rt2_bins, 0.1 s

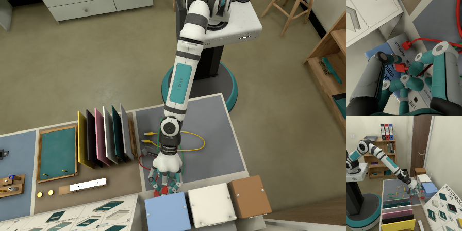R 768 -369 83, 71 -26 -65, 15 96 -23, 40, tips 0 -23 145, 26 -8 108, 21 30 147, -14 20 147, 20 7 93. Base. Camera 859 -324 927, -40 4 -91, 19 98 -4

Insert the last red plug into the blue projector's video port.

0 128 128 128 130 127 129 191 128 128 128 128 128 128 128 128 128 128 128 128 128 128 128 128 128 128
